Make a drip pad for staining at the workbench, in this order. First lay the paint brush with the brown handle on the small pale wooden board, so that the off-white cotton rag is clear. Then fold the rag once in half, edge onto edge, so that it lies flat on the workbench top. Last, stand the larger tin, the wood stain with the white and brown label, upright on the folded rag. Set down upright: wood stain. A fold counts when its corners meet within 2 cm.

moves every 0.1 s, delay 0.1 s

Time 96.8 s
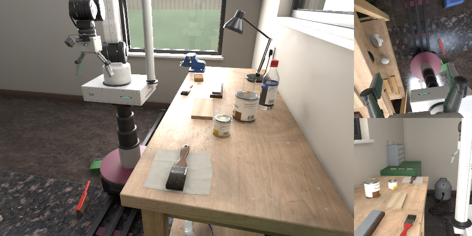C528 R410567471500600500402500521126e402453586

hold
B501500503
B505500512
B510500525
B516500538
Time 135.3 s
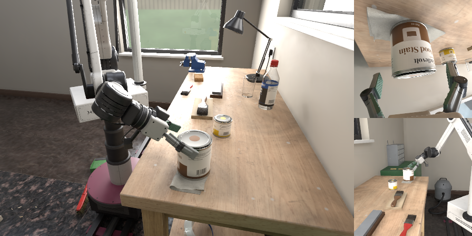C528 R500588386575562524469500595126e422482469

R482469495
R490481497
hold
hold
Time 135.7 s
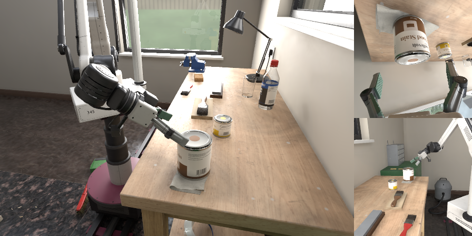C528 R495580385575562524469500595126e419478472

hold
hold
hold
hold
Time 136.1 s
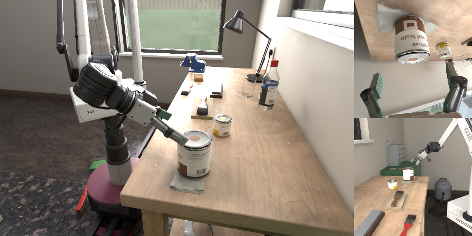C528 R495580384575562524469500595126e419478472

hold
hold
hold
hold
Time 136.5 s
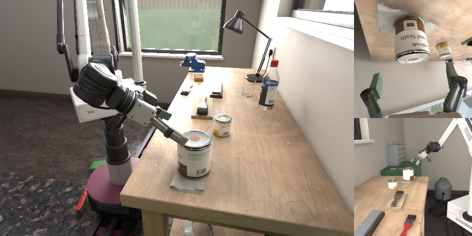C528 R495580385575561524469500595126e419478472

done
